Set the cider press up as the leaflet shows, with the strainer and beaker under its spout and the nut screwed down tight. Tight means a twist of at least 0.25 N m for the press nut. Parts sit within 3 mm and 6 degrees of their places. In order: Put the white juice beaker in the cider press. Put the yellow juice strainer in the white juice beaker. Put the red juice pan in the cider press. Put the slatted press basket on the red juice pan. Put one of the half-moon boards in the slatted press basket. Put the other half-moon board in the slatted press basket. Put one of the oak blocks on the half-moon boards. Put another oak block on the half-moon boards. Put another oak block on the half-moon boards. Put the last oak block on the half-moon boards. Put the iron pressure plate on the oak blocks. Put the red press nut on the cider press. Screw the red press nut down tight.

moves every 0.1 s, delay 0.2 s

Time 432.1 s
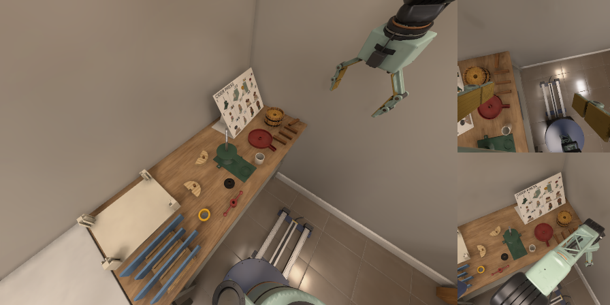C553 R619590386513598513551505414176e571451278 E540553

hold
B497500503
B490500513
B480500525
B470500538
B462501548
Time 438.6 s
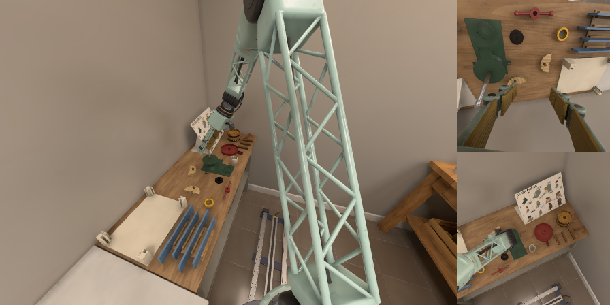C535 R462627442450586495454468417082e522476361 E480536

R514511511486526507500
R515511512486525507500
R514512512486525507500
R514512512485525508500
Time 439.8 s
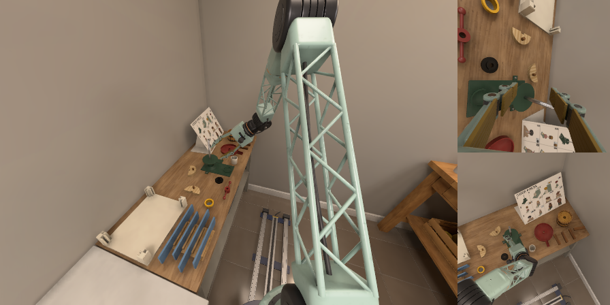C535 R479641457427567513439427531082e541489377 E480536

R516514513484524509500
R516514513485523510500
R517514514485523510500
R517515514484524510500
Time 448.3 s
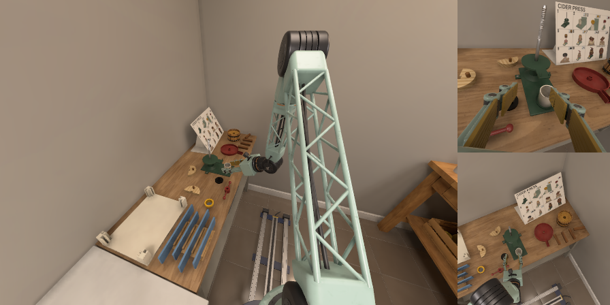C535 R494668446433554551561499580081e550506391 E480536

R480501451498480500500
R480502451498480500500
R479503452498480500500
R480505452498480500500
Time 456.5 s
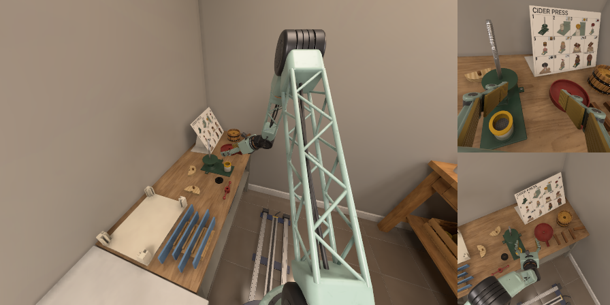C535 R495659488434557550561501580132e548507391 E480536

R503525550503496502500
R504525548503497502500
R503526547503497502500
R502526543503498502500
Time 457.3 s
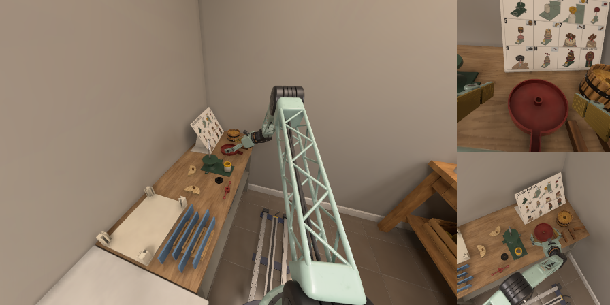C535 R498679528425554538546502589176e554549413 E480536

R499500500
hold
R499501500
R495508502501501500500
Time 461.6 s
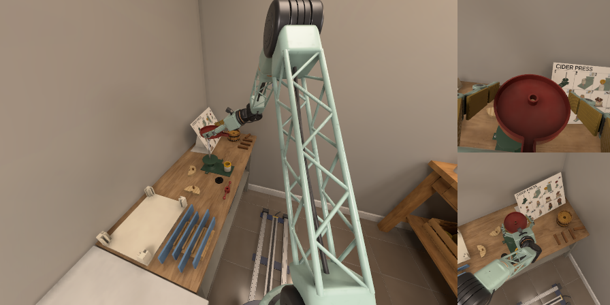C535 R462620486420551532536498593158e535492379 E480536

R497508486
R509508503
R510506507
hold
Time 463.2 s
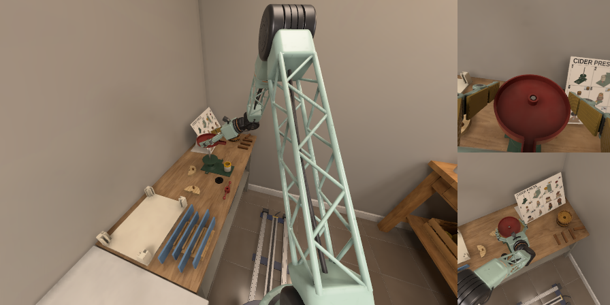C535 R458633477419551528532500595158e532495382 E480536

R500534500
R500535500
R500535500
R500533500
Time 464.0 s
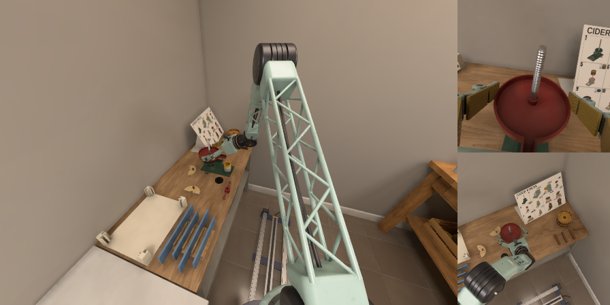C535 R458661477418551528532500595158e531515397 E480536

R500513500
R500511499
R500506499
hold
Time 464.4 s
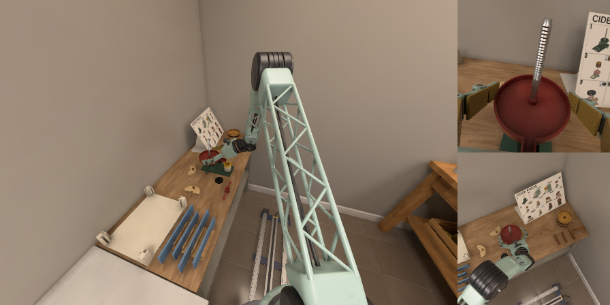C535 R458667477419551528532500595158e531518399 E480536

R500500500
hold
R500501500500500500518
hold
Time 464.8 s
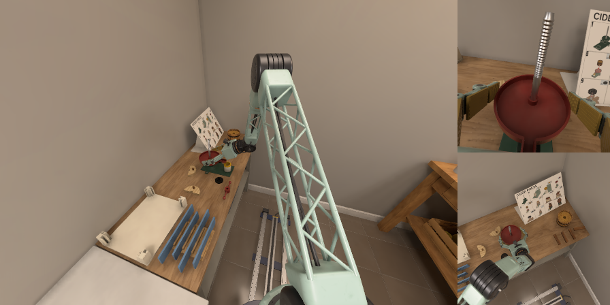C535 R458668477419551528532500595158e531520400 E480536

hold
hold
R501498500
R505491499
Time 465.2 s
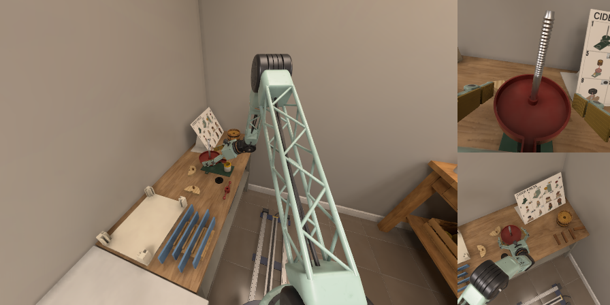C535 R458668477419551528532500595176e531520400 E480536

R511483499500500499478
R521478505500502499500
R529479513500503500500
R536483523500505500500
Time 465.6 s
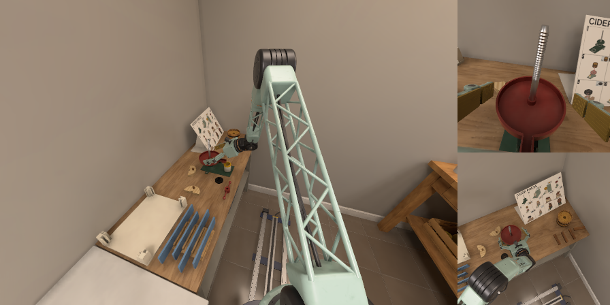C535 R461663477419552529533499594176e532516398 E480536

R538488532500507500500
R536491537500510500500
R534493541500512500500
R531496543501513500500
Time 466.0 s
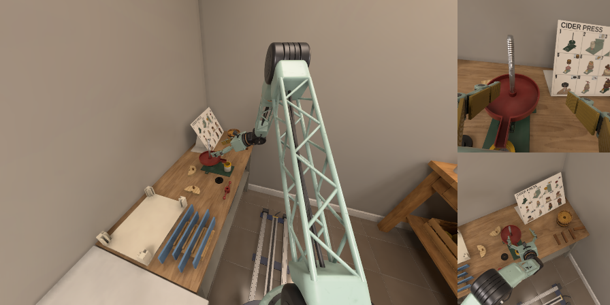C535 R477656488422552535541500591154e541512395 E480536

R529499545501513500500
R526500546501514499500
R525500547501516499500
R523500548502517499500
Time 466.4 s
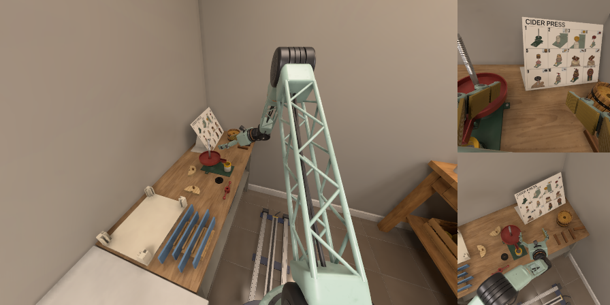C535 R491655510430552549558501582154e547516398 E480536

R521502549502516499500
R519504550501516499500
R518504551501517499500
R515505550502516499500
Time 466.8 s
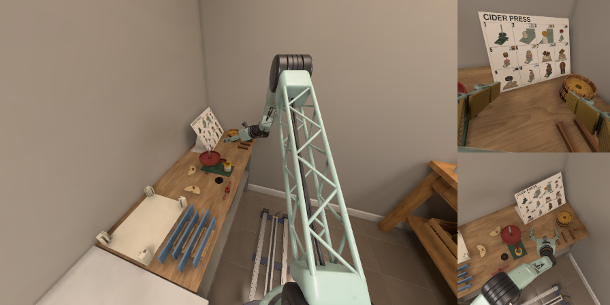C535 R500655528440552560571501570154e548520400 E480536

R513506551502515499500
R511508552502515499500
R508508552502514499500
R505509550502512499500
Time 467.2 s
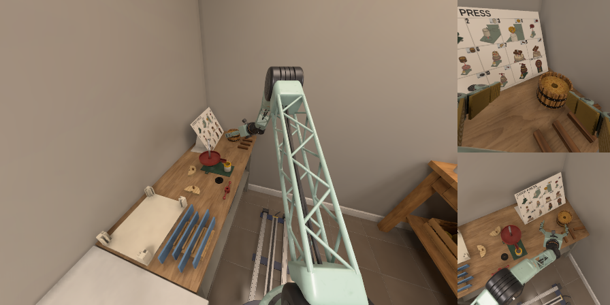C535 R507658551453553570583501555154e545530405 E480536

R503509547502510499500
R500508538502508499500
R498506527503506499500
R498502515
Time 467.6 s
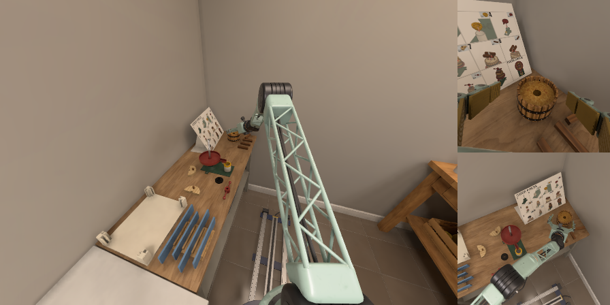C535 R509663572464554576590501543154e540547413 E480536

R498500506502503500500
hold
hold
hold
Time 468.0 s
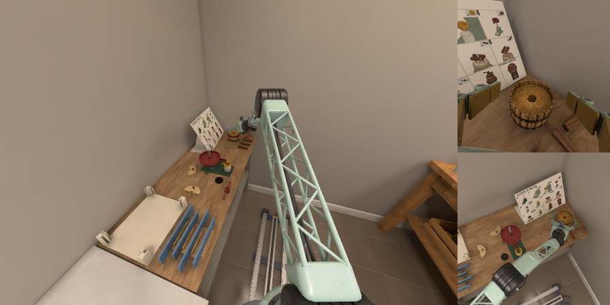C535 R509663576466553578592500539154e539550414 E480536

hold
R499508503
R498516506
R496523509
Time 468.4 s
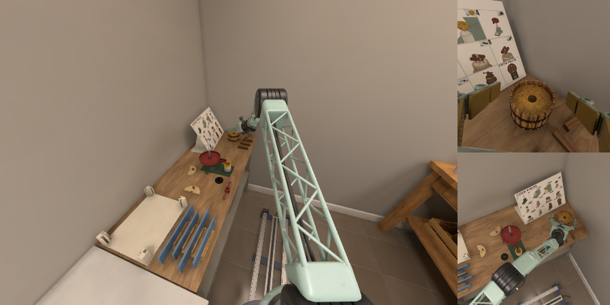C535 R508664577467552579592500539154e538551415 E480536

R496522509
R497521508
R498517508501500500500
R498514506
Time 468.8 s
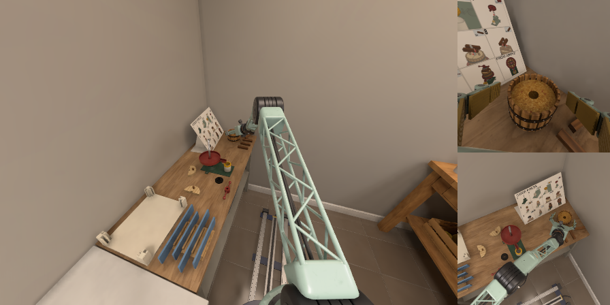C535 R507674580467553578592500539154e537561417 E480536

R498510505
R499506502
hold
hold
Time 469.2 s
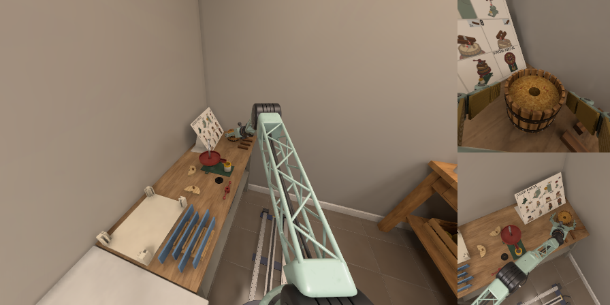C535 R506679582467553578592500539154e537567419 E480536

R500500501500500500460
R500500501500500500460
R500500500500500500460
R500499499500500500460
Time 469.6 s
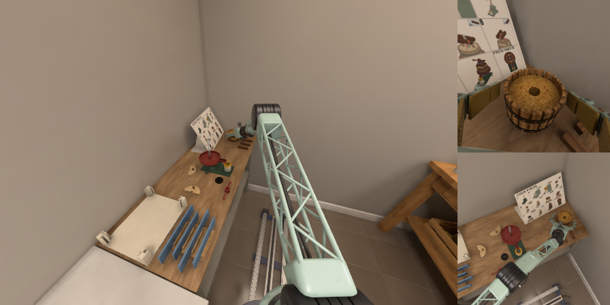C535 R506679582467552578592500539151e537567419 E480536

R500500500500500500460
R500500500500500500460
R500500500500500500490
R500500500500500500490
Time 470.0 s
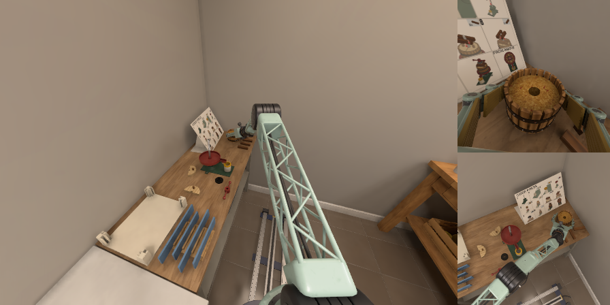C535 R506679582467552578592500539125e537567419 E480536

R500500500500500500490
hold
hold
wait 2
R499490499
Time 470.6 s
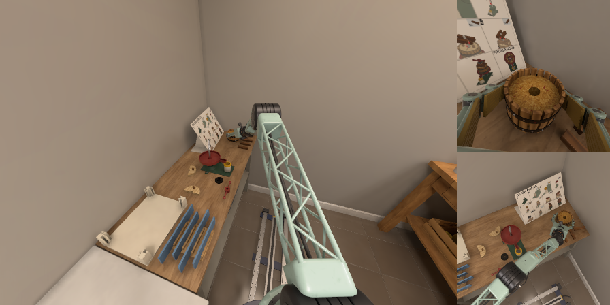C535 R506679582467553578592500539125e537567419 E480536

R498479495
R493468484
R487464471500499500500
R482465462499498500500
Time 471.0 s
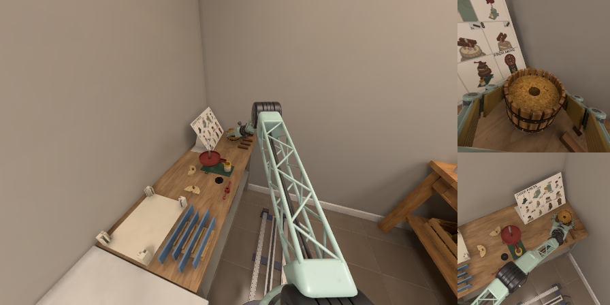C535 R506674580467552579592500539125e536559416 E480536

R480467458
R478468457498497500500
R478467457498496500500
R479466457499495500500
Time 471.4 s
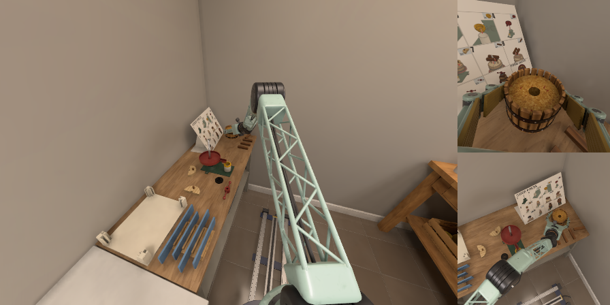C535 R499659564466551579592499540125e532535408 E480536

R479466458499495500500
R479466458498496500500
R479465459498496500500
R480465459499495500500
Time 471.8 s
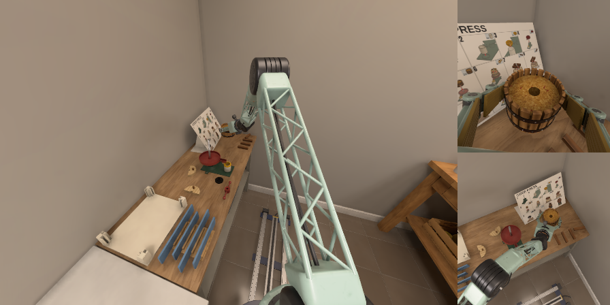C535 R490645546463551578590499544125e528515397 E480536

R480465459499495500500
R479465459499496501500
R479465459499496500500
R480466459499496500500
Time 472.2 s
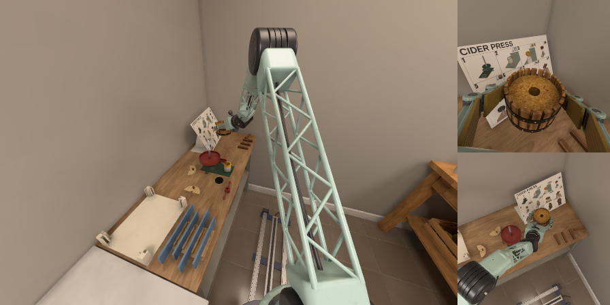C535 R482631528460552576588499548125e525498383 E480536

R479466458500495500500
R479466458500495500500
R479468457499496501500
R479470456499496501500
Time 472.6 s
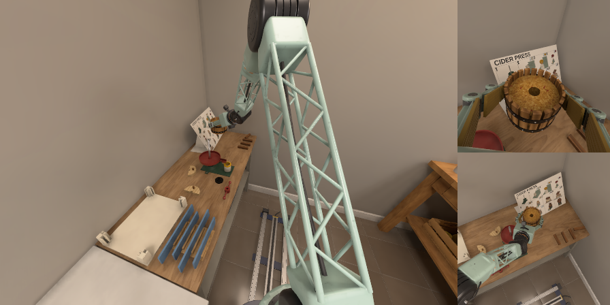C535 R474617510456551574586498552125e523483369 E480536

R478473455
R477478453499497500500
R477486452500496500500
R483503459
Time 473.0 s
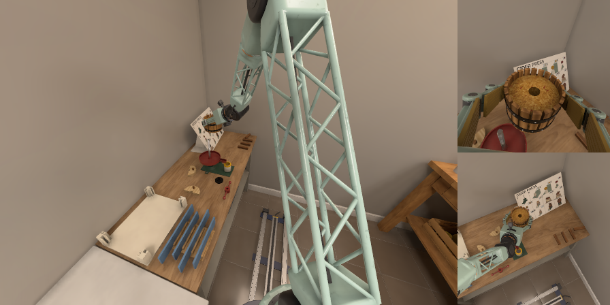C535 R466606494454551572584499554125e521473357 E480536

R489521470
R497528486
R503523498
R503513502498498500500
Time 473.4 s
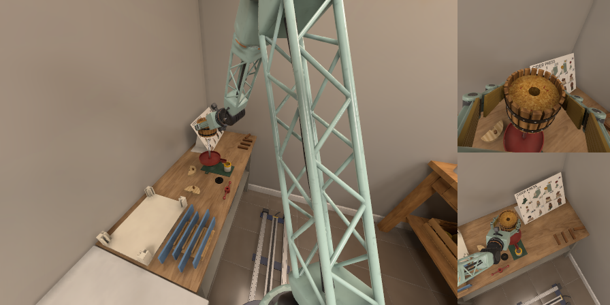C535 R459609475453551572583498556125e517469350 E480536

R501503501
hold
hold
R500502499
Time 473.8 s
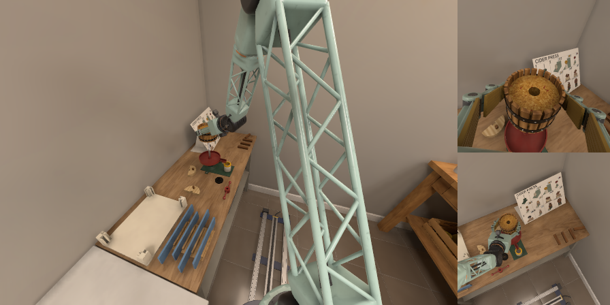C535 R460614476451552570582499558125e517472354 E480536

R501505498
R501511499
R501517500
R500525500
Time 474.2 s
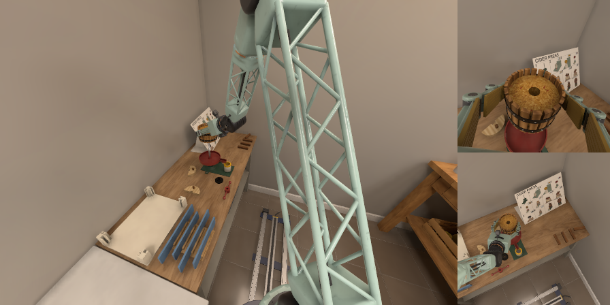C535 R460615476451552570582499557125e517472354 E480536

R500531499
R500535499
R501536499
R501536499
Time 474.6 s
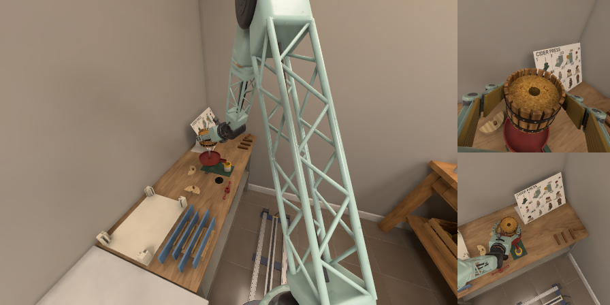C535 R460626476451552570582499558125e515478362 E480536

R500535499
R500531499
R500526499
R501520499
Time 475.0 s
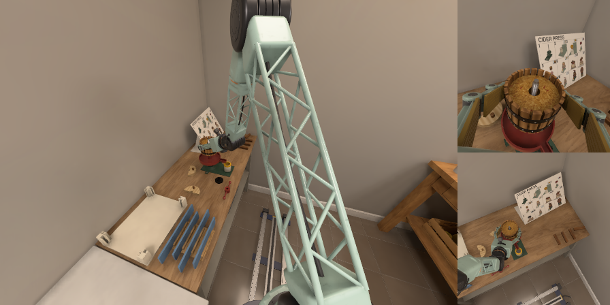C535 R460644476451551570582499558125e512492376 E480536

R500516500
R500511499
R500510499
R501509499
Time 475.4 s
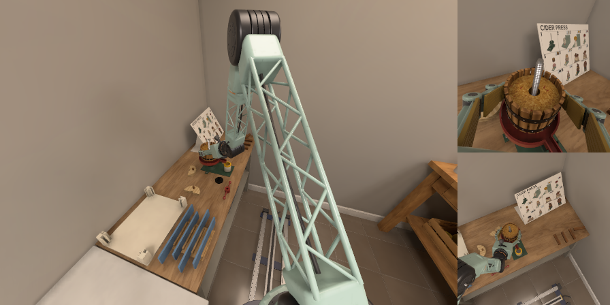C535 R460653476451551570582499557125e510498381 E480536

R501508499
R501504499
hold
hold
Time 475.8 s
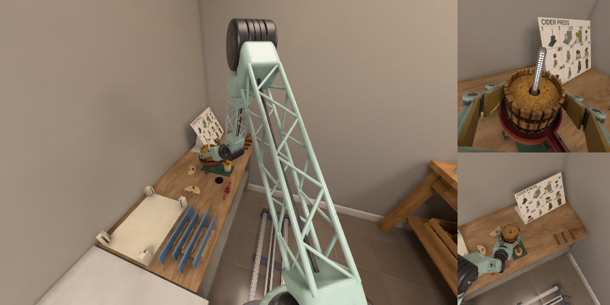C535 R460657476451552570582499558125e510501383 E480536

hold
R500500500500500500517
hold
hold
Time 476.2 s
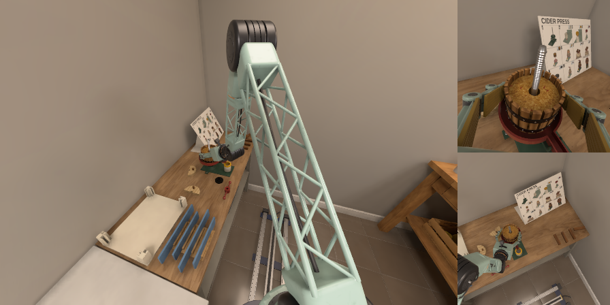C535 R460658476451552570582500558125e510501383 E480536

R500501499
R501500498
R505495493
R510489485
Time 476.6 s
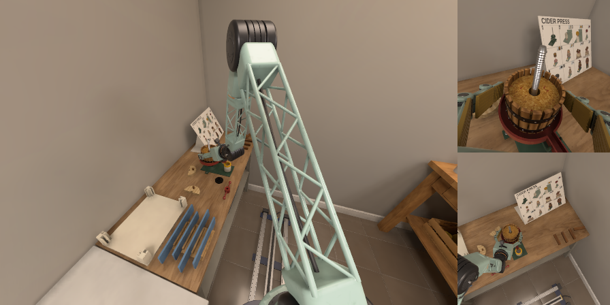C535 R460658475451552570582499558142e510500383 E480536

R516482476
R519479469500500500460
R517481460500497500460
R510489455499494500460
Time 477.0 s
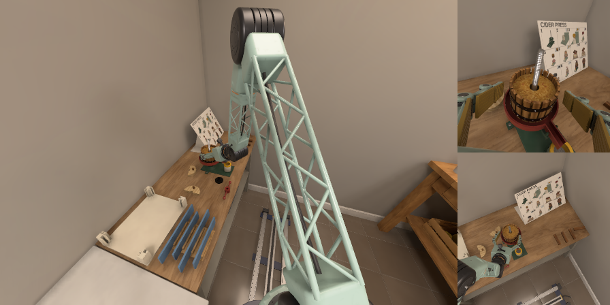C535 R466652468452552570582499557142e513495379 E480536

R495503455499489500460
R479516456499484499460
R471523458498481499460
R469523457497479500460
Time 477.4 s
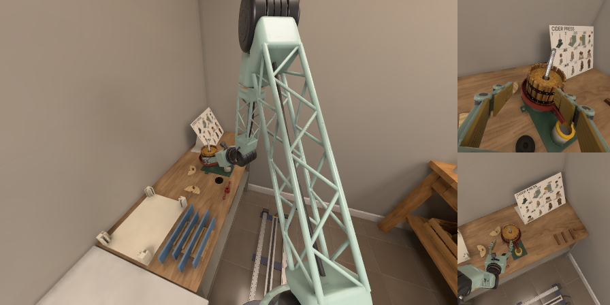C535 R466651446443553563573498568088e517489374 E480536

R470525459497477500464
R471528460498477499500
R474531463498480499500
R476531467498483500500
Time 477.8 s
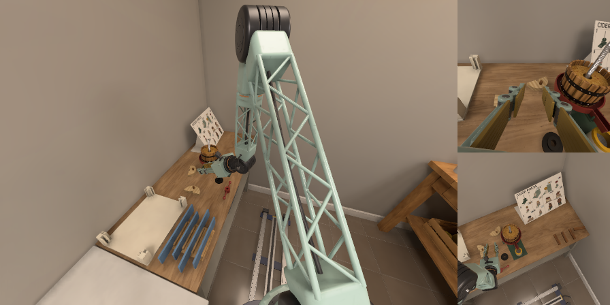C535 R453661428429555543551498586037e515497381 E480536

R482528475498487500500
R488521482498491500500
R494511491
R498504497
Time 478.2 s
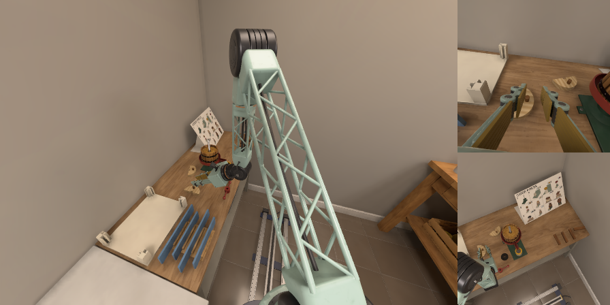C535 R446672418423557530536498593037e512505387 E480536

hold
R500500500500499500500
hold
R499502501
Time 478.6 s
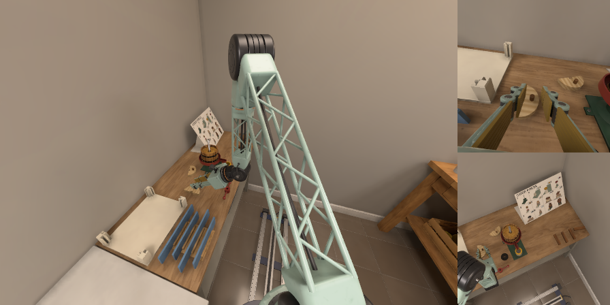C535 R445673416422557528533499594037e511507389 E480536

R495509502499499500500
R492517503499498499500
R492518503
R494514501
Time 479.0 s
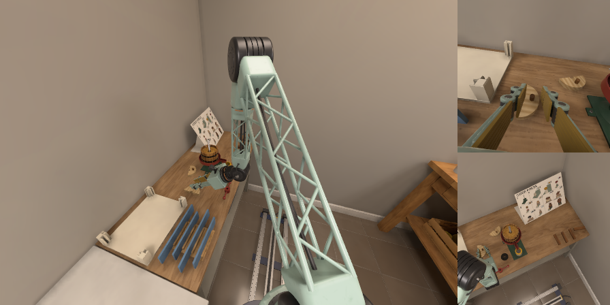C535 R443677417422557526531500595037e510511391 E480536

R497507501
hold
hold
R500500500500500500463
